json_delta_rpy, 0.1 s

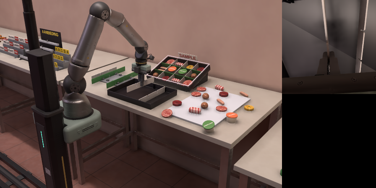R 452 -74 73, -4 0 -100, 5 -100 0, 2. Base. Camera -832 -1302 762, 66 64 -39, 68 -73 -3

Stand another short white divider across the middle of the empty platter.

{"arm": {"position": {"x": -0.1, "y": -0.9, "z": -1.2}, "grip": 0.00}}
